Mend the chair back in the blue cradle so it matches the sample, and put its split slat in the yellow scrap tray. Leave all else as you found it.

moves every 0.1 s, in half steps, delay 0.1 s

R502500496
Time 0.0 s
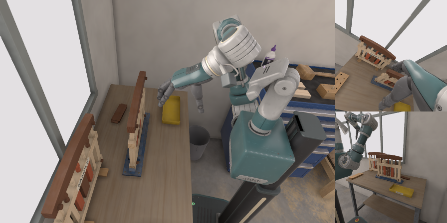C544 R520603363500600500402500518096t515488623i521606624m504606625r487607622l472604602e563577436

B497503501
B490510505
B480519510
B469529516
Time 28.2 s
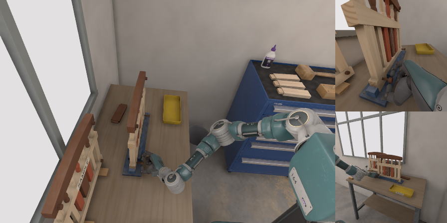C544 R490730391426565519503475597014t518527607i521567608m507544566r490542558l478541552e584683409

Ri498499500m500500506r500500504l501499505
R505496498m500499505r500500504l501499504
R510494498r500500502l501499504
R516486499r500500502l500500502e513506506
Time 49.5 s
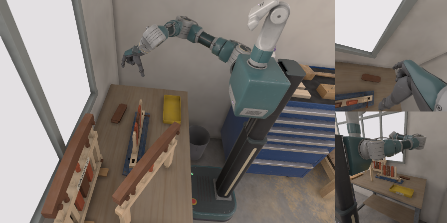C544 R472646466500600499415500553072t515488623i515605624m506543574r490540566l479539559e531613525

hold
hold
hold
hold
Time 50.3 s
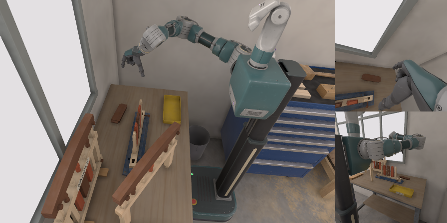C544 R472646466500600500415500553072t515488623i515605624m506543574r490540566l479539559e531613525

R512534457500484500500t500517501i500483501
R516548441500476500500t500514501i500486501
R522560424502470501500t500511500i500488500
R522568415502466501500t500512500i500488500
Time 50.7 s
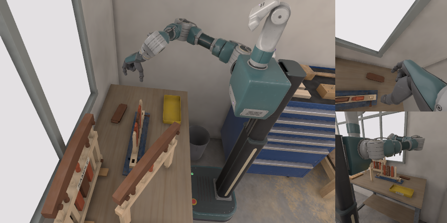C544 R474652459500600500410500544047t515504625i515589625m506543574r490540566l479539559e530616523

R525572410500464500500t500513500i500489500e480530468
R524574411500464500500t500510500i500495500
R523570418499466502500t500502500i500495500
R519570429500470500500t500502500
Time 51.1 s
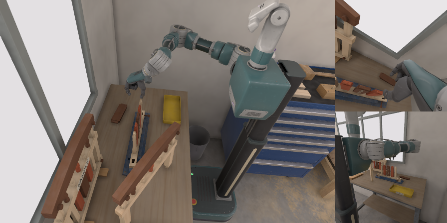C544 R478666441500600501402500521027t515518625i515576626m506543574r490540566l479539559e525623516

R515574447500478500500t500502499i500496499
R511574465500486500500t501514497i501487497m500500498r500500498l500500498
R507566481t500502500i500498500m500501500r501500500l500500501
R504552493t499498501i499504501m500500501l500500501e503526499
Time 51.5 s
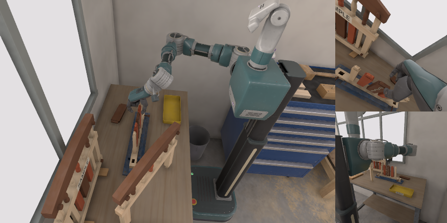C544 R481681430500600501400500504018t516523624i516569624m506543574r490540566l479539559e523631510

R501538498t499494501m500500501r500500501e504518502
R501526498e503510504
R503516499
R501504498
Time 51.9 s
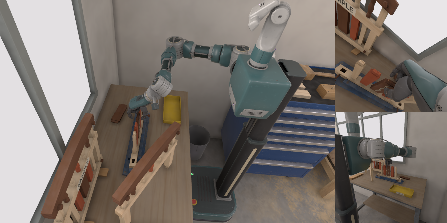C544 R481689430500600500400500503022t515521624i515573625m506544574r490540566l479539560e523635510

hold
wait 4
R504498497t500505500i500495500
R506498496
Rt500505500i500495500
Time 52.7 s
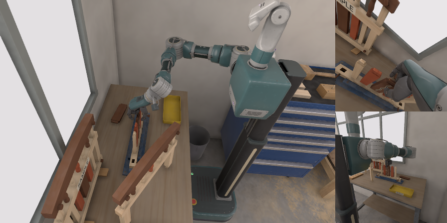C544 R481691430500600500400500504019t515523624i515571625m506543574r490540566l479539560e523635510

R505498498t500504500i500495500
Rt500503500
Rt500503500i500495500
Rt500504500i500495500
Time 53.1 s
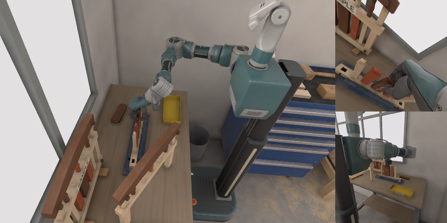C544 R482690430500600500400500504012t515528624i515565626m506543574r490540566l479539560e523635510

R502498496t500504500i501494500
Rt500504500i501494500
Rt500504500i501494500
Rt500504500i500500499
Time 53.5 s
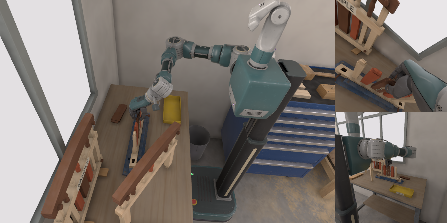C544 R482690429500600500400500504004t515532624i516559626m506543574r490540566l479539560e523635510

Rt500507498i501491497l500500499
Rt502524490i504474488m500500497r500500497l500500498
Rt505538480i508461477l501500497
Rt506542476i509458472m500500497r500500497
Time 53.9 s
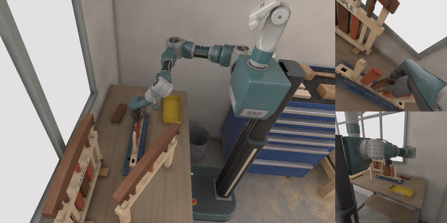C544 R482690429500600501400500504001t515534624i517557625m506544572r490540565l478539558e523635510

Rm500500497r500500497l501501497
Ri509458472m500500497r500500497
Rm500500497r500500497l500500498
Rm500500497r500500497l500500498
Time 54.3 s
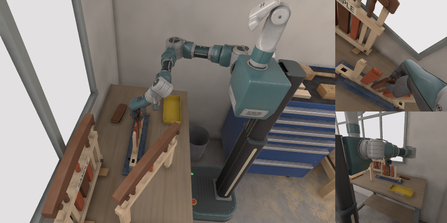C544 R482690429500600500400500504000t515536624i516557625m507544568r490540561l479540555e523635510

hold
R502498501m500500497r500501497l500501498
R504498515
R503496521m500500497l500501498
R502496487
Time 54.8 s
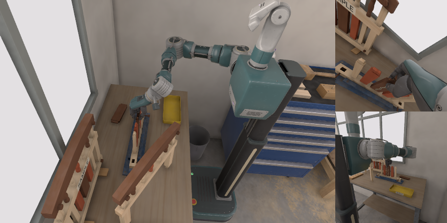C544 R482690431500600500400500503000t515536623i516558625m507544565r490541557l479541552e524635511

R501496453m500501498r499501499l500501499
R502496483e495498491
R503494535e515488541
R505494518r500502499
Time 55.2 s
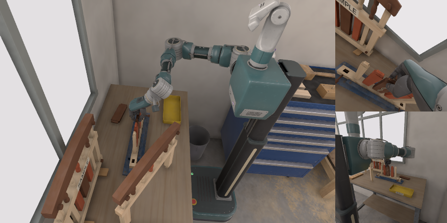C544 R481690429500600501400500503000t515536623i516558625m507545563r490542556l478542551e523636508

R503494463
R502494479
R501494530500500500500
R503492517
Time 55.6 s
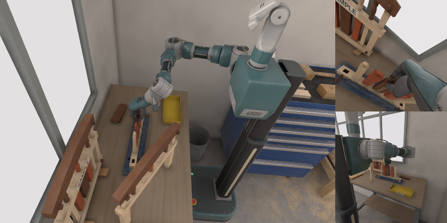C544 R481689428500600501400500503000t515536623i516558625m507545563r490543556l478542551e522635508

R503494466e486496469
R502494479
R503494530
R503492517
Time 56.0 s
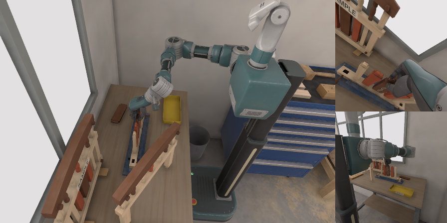C544 R482688427500600500400500503000t515536623i516558625m507545563r490543556l478542551e522634508

R503494466
R502494479e492494485
R503494530
R503490517500500500500
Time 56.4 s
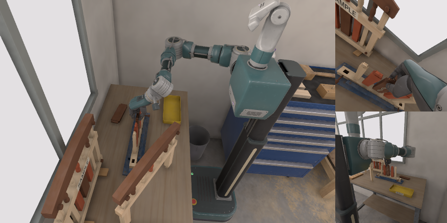C544 R481688428500600500400500504000t515536623i516558625m507545563r490543556l478542551e522634508

R503490466
R502490479
R502492532
R504492538e514492534
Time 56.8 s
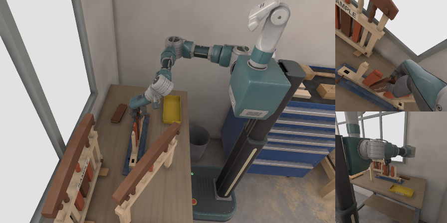C544 R482686428500600500400500503000t515536623i516558625m507545563r490543556l478542551e522634508

R503492495e496492494
R502496470
hold
hold
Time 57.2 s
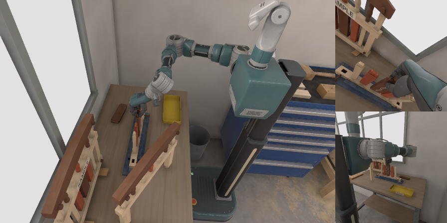C544 R482685429500600500400500503000t515536623i516558625m507545563r490543556l478542551e523633510

hold
R502498501
hold
hold
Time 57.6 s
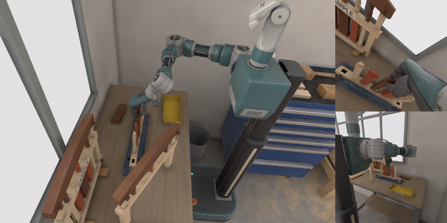C544 R482685430500600500400500503000t515536623i516558625m507545563r490543556l478542551e523633510

hold
hold
R505494498
R510488498
R523480498
